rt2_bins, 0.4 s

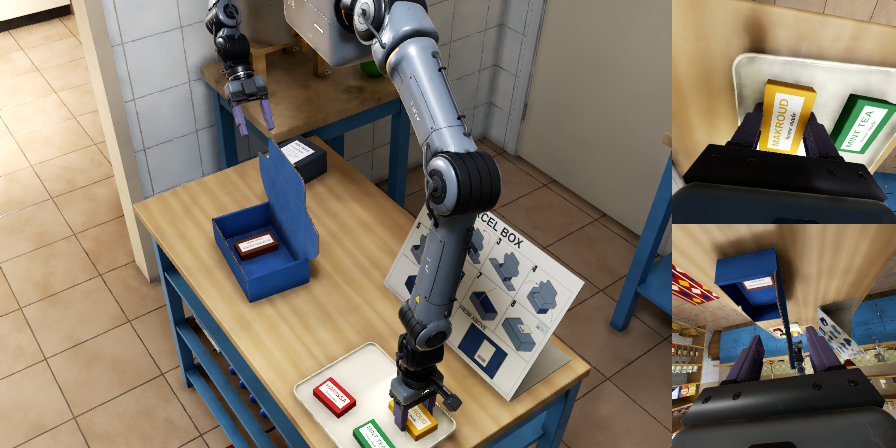R 146 -191 263, 3 71 -71, -100 1 -3, 60. L 131 564 17, 0 0 -100, 100 9 0, 54. Base. Camera 659 1280 1282, -34 -68 -65, -89 45 0

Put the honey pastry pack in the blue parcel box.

0 128 128 128 128 128 128 94 128 127 151 128 128 128 135 128 128 128
